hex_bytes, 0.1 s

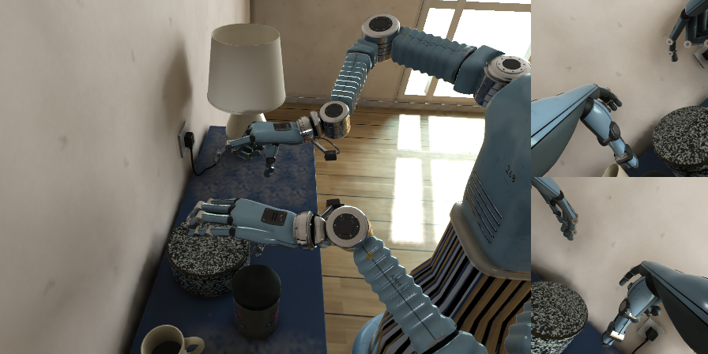R -43 538 690, -39 92 -5, -91 -40 -12, 72, tips 16 23 126, 16 155 127, 7 69 81, -9 63 71, -21 60 62. L -64 537 463, -39 91 10, 88 41 -23, 108, tips 16 -23 126, 25 -155 127, 7 -155 127, -11 -156 122, -28 -155 103. Camera 776, 1 64 77, 100 -2 0

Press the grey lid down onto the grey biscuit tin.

800800800800800800547800800800800800800800800800800800800800800800800800800800800800000800800800800800800800800800800800800800800800
